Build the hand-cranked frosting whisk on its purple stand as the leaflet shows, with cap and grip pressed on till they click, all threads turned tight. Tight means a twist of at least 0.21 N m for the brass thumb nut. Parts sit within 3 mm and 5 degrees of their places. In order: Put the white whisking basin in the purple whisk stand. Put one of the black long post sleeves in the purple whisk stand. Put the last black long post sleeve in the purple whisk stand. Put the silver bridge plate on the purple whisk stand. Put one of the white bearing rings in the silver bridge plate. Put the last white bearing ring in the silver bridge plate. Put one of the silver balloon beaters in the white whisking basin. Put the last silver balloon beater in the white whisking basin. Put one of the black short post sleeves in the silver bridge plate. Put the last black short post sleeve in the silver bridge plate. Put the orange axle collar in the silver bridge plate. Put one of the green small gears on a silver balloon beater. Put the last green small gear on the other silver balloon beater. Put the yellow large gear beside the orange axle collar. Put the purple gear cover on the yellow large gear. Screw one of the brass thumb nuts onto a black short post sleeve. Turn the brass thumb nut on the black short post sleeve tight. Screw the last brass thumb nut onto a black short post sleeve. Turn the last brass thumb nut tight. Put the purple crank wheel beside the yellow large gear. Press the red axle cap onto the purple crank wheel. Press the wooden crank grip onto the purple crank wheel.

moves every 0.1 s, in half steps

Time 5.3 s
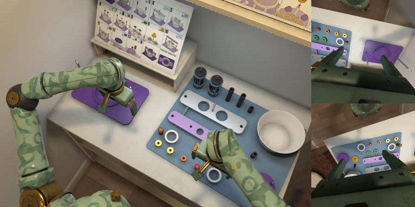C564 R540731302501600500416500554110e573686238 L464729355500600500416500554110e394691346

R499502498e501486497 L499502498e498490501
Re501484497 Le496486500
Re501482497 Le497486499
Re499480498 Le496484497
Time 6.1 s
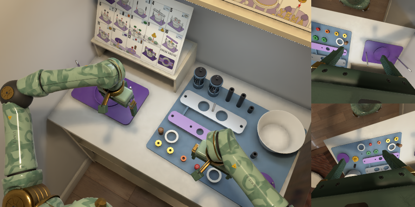C564 R540731302501600500416501554110e572678237 L464729355500600500416500554110e392685345

Re499480498 Le498482496
Re499482498 L499498498e498482496
R499498498e497482499 Le498484496
Re497484499 Le499486498
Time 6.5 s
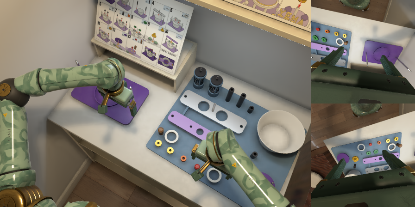C564 R539731302501600500416501554110e572673237 L464729355500600499416500554110e392681344

Re499486498 Le499488498
R500496500 L500496500
Re499492498 Le499492498
Re499492498 L499498498e499492498
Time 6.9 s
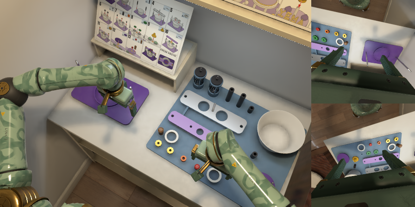C564 R539731301501600500416500554110e572671237 L464729355500600499416500554110e392679344

hold
hold
hold
hold
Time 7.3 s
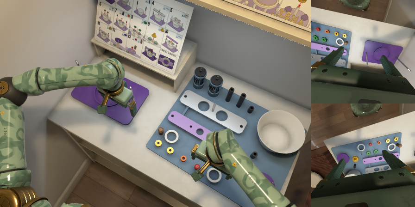C564 R539731301501600500416500554110e571670237 L464729355500600500416500554110e392678344

hold
L503500496
L511506490497500499500
Re500500500 L519516481494500497500e511518503
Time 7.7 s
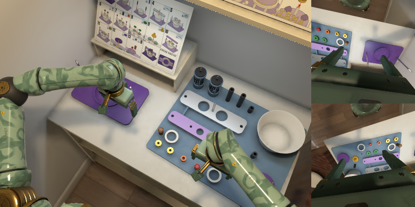C564 R539731301501600500416500554110e571670237 L465730354500600499416501554110e393678344

R500498500 L528522472492500493500e510530506
L534528462491500491500e517538507
L539534453486500491500e522544507
L546536445483500489500e521550505
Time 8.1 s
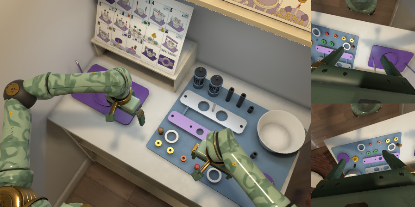C564 R539731302501600500416500554110e572670237 L472736346506599491416510554110e396686346

L552538435479498486500e520560503
L554538427476496483500e522568500
L555538420472494481500e522578495
L556534412468492481500e521588489
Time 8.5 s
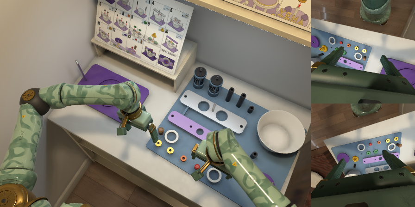C564 R540731302501600500416500554110e571670237 L484745331518595473417529548110e402701346

L556528408465488480500e519594484
L553520407460484480500e514600475
L551512411456480480500e508604464
L546504420453478479500e503606453
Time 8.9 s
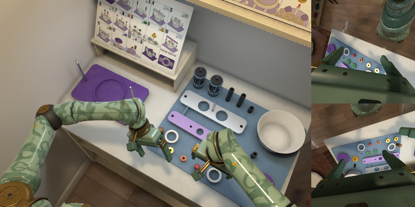C564 R540731302501600500416500554110e572670237 L496749311535579450419552526110e406722340

L542498429451474480500e497606443
L537494440448468482500e491604435
L530492458447466485500e484600425
L522490473446462487500e482592417
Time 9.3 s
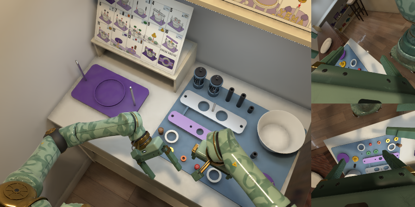C564 R540731302501600500416500554110e572670237 L504748298557550435425565484110e404744326

L515494490447460489500e475584409
L505500506449458493500e473574404
L497508520450458494500e469564401
L489518526452458498500e466552400
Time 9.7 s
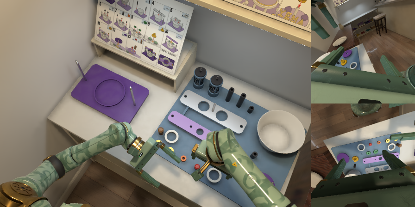C564 R539731302501600500416500554110e572670237 L506748299579521442441553439110e399761306

L481526532455458501500e467542402
L472532537458458502500e466532405
L466538538462460504500e466522409
L460540536467464506500e471514418
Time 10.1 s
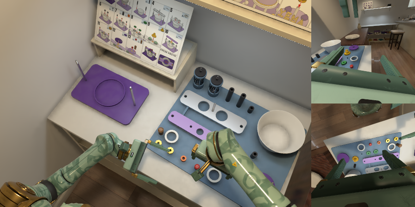C564 R539731302501600500416500554110e572670237 L500755308593507465465527410110e391768285

L460542532471468506500e475508425
L460540527476470506500e477504433
L462536522480474506500e479500443
L465530516485480506500e484498456
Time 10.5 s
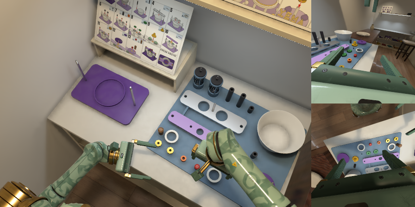C564 R539731301501600500416500554110e572670237 L491764314599506486486507401110e386769271

L474522511488486504500e490498467
L483516507492490502500
L493508504
hold
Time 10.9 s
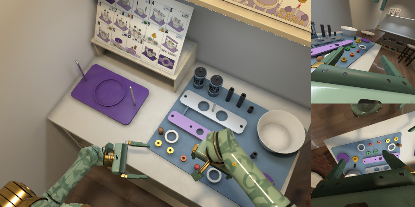C564 R539731301501600500416500554110e572670237 L487768316599507493493500400110e384768265

hold
hold
L514494488499500498500
L533490476498500496500
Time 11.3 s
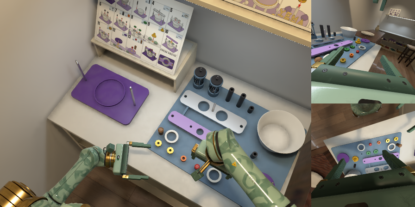C564 R539731302501600500416500554110e571670237 L489767315600506493493500400110e385769265

L552486466499500494500
L566482457500500491500e554506470
L572480452500500491500e562504463
L574480451500500491500e562502463
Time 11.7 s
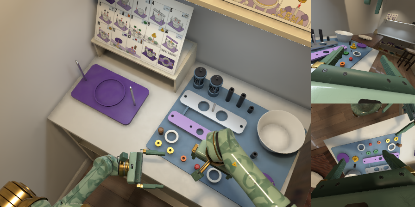C564 R539731301501600500416500554110e571670237 L504763305600500493493500400110e396770259

L569482455500500491500e549500477
L558484461500500491500e528500497
L542488472e513500507
L525492483499500498500e505502506
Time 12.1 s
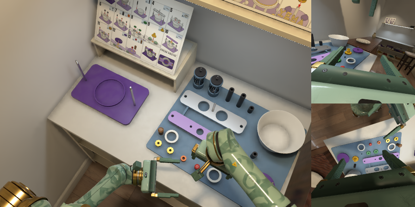C564 R539731302501600500416500554110e571670237 L516760298600495493493500400110e403770257

L511496490499500498500
hold
hold
hold
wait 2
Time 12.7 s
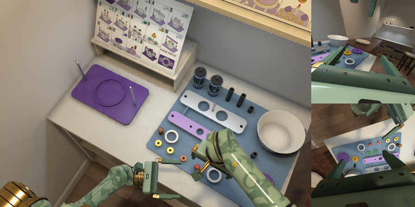C564 R539731301501600500416500554110e571670237 L516760297600494493493500400110e404770257

Le488502520
Le475504538
L498500501e476502537
hold
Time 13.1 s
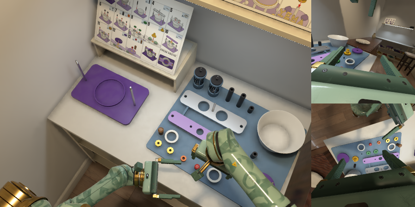C564 R539731302501600500416500554110e572670237 L516760298600495493493500400110e400771263

hold
hold
B501501502
B503503510
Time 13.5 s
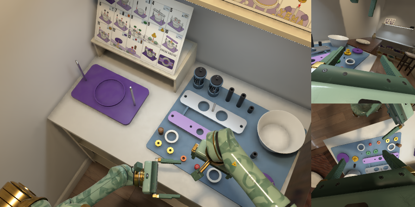C564 R539731302501600500416500554110e571670238 L516760298600494494494500400110e400771263

B506507520
B509511530
B512515540
B515518550
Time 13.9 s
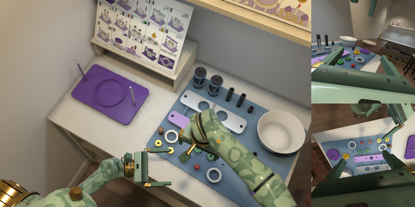C564 R528731318501600501410500544110e568670254 L505760312600494504504500400110e394771265

B517520558
B518523565
B520526570
B522528574
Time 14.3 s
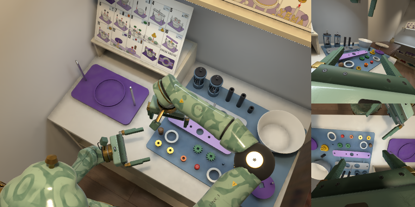C564 R502731345501600501403500525110e555670289 L481760334597494525525500403110e383771266

B522528577
B522529578
B522529578
B522528576
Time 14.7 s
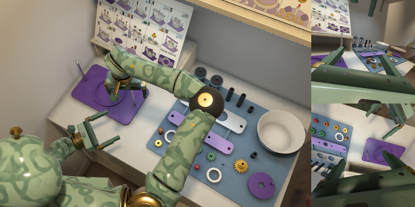C564 R465731370500600501400500502110e530670328 L448760354588494547547500412110e369771264

B521527573
B520525568
B518522562
B516520555
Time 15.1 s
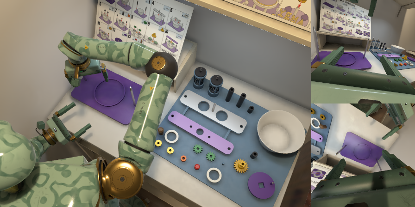C564 R431731384500600501402501481110e501670356 L417760365577494564564499423110e357771260

B514517546
B511513537
B508509527
B505506516
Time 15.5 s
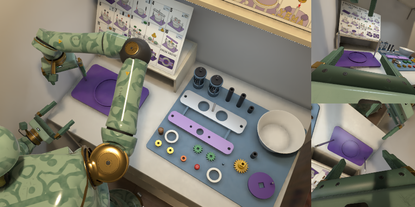C564 R412731388500600501404501471110e483670369 L400760367570494571571499430110e351771257

hold
hold
hold
hold
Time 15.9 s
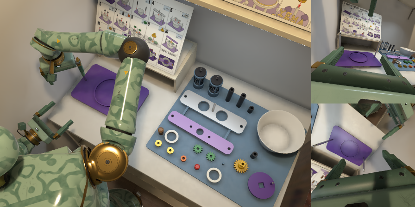C564 R412731388500600501404500471110e481670370 L400760367570494572572500430110e350770256

hold
R519502493500508500500
R544504484499516503500
R568504478500526504500
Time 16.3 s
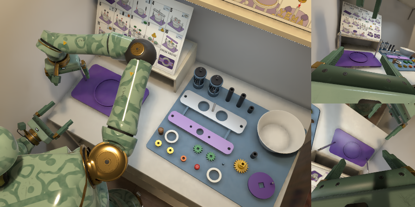C564 R418732386499600501402499479110e486671369 L399760367570494571572500430110e350771256

R583506473500532504460
R590508469499534503460
R593510470499536503460
R594510469499538503469
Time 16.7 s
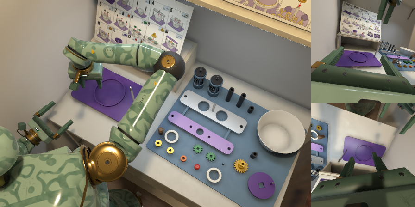C564 R438734379495600502400495506040e507675360 L399760367570494571572500430110e350771256

R594508469500538504500
R594510469500536504500
R594510469499536503500
R594512472499538503500
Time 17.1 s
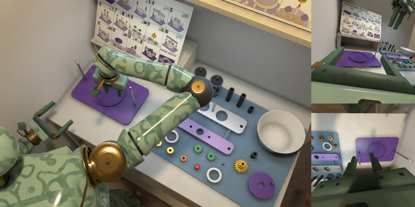C564 R458736373492600504406491534039e526683344 L400760367570494571572500430110e350771256

R594514472499538503500
R594514469501536502500
R594514469504536503500
R594516472502536504500
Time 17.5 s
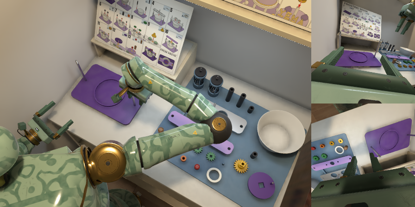C564 R479739366490599508420487558039e539694320 L400760367570494571572500430110e350771256

R594516472501538502500e519552393
R595516471503538501500
R595516471503536501500
R595518471503536501500e493528400
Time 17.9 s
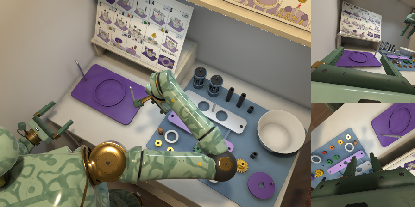C564 R499743360490599513439484578039e542704296 L400760367570494571572500430110e350771256

R594518472503538501500e486530408
R596520473503538501500e482524417
R596520473503536501500e480518427
R595520471504536500500e477520433
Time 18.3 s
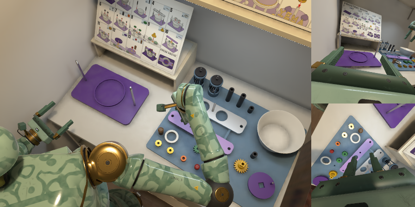C564 R520747354492598518464481591039e538710277 L400760367570494571572500430110e350770256

R595522471504538500500e477514442
R596522473504538500500e479514455
R596522473504536500500e480514461
R596522473504536498500e483514471
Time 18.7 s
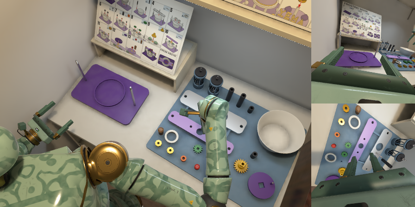C564 R541753348497597523490477597039e533714266 L400760367570494571572500430110e350771256

R595522471504538498500e484516479
R595524471504538500500e489508483
R596526473504538498500e494500488
R598526472505538497500e495506496
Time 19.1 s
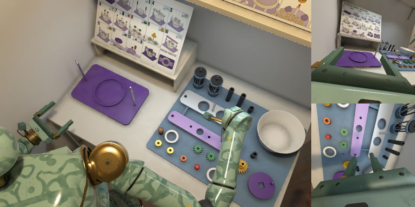C564 R561758342504597525518475595039e531715262 L400760367570494571572500430110e350770256

R595526471505536497500
R595528471505536497500e503500505
R596528473503538496500e505498509
R595528471503538496500e506510520
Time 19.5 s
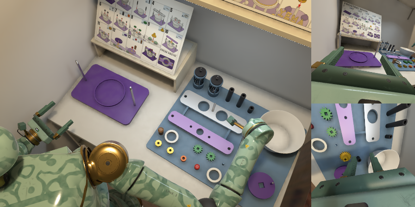C564 R582765335512596526543471585039e531716263 L400760367570494572572500430110e350770256

R594526472504536495500e506516524
R587524473504534495500e508514528
R579522475503532496500e509510531
R561516482503524496500e507508526
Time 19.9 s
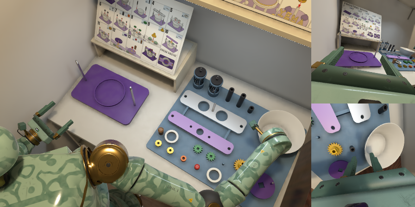C564 R600770329520595525562468572039e533719270 L400760367570494571572500430110e350770256

R539510489500514496500
R520504494499508498500
R506500499
hold
hold
